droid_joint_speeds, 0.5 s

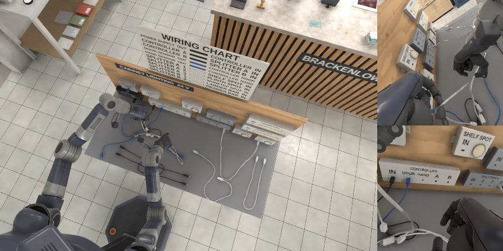R joints -11 32 -11 85 -10 -77 56, 606 -52 111, 17 33 -93, 89 -46 0, 11, tips 17 28 106, 18 66 108, 6 43 74, -10 40 66, -21 39 59. L joints 12 80 -52 41 81 -81 -49, 655 59 230, 0 0 -100, -33 94 0, 0, tips 18 -37 107, 20 -51 108, 6 -45 63, -10 -43 56, -22 -42 51. Torso joints 670. Base. Camera 341 -312 1402, 30 10 -95, 33 -95 0

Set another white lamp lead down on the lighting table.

[0.01, 0.00, 0.00, -0.18, 0.01, 0.15, -0.03, 0.90, 0.000, 0.005, 0.000, 0.000, -0.006, -0.002, 0.000, 0.000, -0.002, 0.000, -0.001, -0.002, 0.000, 0.000, 0.000, 0.00, 0.00, 0.00, 0.00, 0.00, 0.00, 0.00, 0.99, 0.000, 0.000, 0.000, 0.000, 0.000, 0.000, 0.000, 0.000, 0.000, 0.000, 0.000, 0.000, 0.000, 0.000, 0.000, 0.000, 0.000, 0.000, 0.000]
